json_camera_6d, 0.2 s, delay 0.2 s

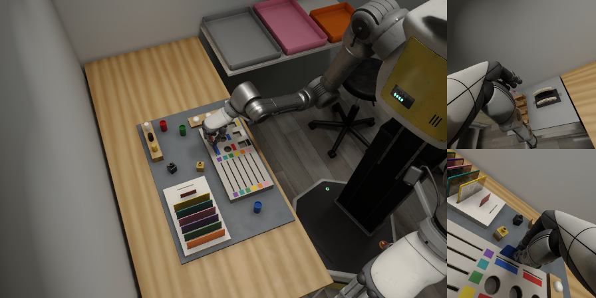R -38 -25 1307, -9 59 80, -94 20 -26, 0, tips 18 44 134, 19 57 136, 7 48 68, -11 46 60. L 232 225 574, 0 57 82, 81 -48 34, 104, tips 9 10 133, 25 -112 135, 7 -113 135, -11 -113 131. Base. Camera 1156, 0 -57 -82
{"right": {"position": [-0.038, -0.025, 1.307], "rotation": [0.318, 0.779, -0.540, -0.943, 0.205, -0.261], "gripper": 0.000, "thumb": [0.018, 0.044, 0.134], "index": [0.019, 0.057, 0.136], "middle": [0.007, 0.048, 0.068], "ring": [-0.011, 0.046, 0.060]}, "left": {"position": [0.232, 0.225, 0.574], "rotation": [-0.588, -0.667, 0.457, 0.809, -0.483, 0.335], "gripper": 0.104, "thumb": [0.009, 0.010, 0.133], "index": [0.025, -0.112, 0.135], "middle": [0.007, -0.113, 0.135], "ring": [-0.011, -0.113, 0.131]}, "base": [0.000, 0.000, 0.000]}

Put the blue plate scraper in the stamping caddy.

{"right": {"position": [-0.037, -0.021, 1.317], "rotation": [0.295, 0.786, -0.544, -0.951, 0.185, -0.247], "gripper": 0.000, "thumb": [0.019, 0.054, 0.131], "index": [0.020, 0.046, 0.131], "middle": [0.007, 0.048, 0.068], "ring": [-0.011, 0.046, 0.060]}, "left": {"position": [0.232, 0.225, 0.574], "rotation": [-0.588, -0.667, 0.457, 0.809, -0.483, 0.335], "gripper": 0.104, "thumb": [0.009, 0.010, 0.133], "index": [0.025, -0.112, 0.135], "middle": [0.007, -0.113, 0.135], "ring": [-0.011, -0.113, 0.131]}, "base": [0.000, 0.000, 0.000]}
